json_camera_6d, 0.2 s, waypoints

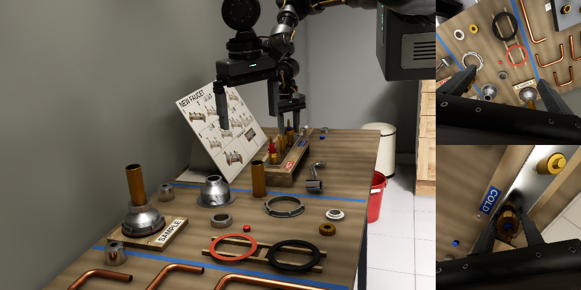R 244 -50 1462, 10 94 33, -92 21 -33, 45. L 65 -58 866, 10 94 33, -86 25 -45, 110. Base. Camera 553, -10 -94 -33
{"right": {"position": [0.244, -0.050, 1.462], "rotation": [0.380, 0.268, -0.885, -0.920, 0.212, -0.331], "gripper": 0.045}, "left": {"position": [0.065, -0.058, 0.866], "rotation": [0.502, 0.240, -0.831, -0.859, 0.248, -0.448], "gripper": 0.110}, "base": [0.000, 0.000, 0.000]}

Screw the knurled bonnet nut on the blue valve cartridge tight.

{"right": {"position": [0.244, -0.049, 1.462], "rotation": [0.527, 0.229, -0.819, -0.844, 0.254, -0.472], "gripper": 0.005}, "left": {"position": [0.065, -0.058, 0.866], "rotation": [0.502, 0.240, -0.831, -0.859, 0.248, -0.448], "gripper": 0.110}, "base": [0.000, 0.000, 0.000]}
